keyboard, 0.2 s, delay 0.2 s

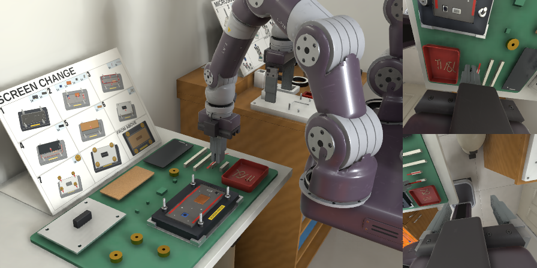R 216 506 1210, 0 100 0, 54 0 84, 94. L 47 620 1053, -1 100 0, -83 -1 55, 3. Base. Camera 682, 0 47 88, 100 -1 0

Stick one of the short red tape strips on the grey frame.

L> a16 r6 s29 e12 x3
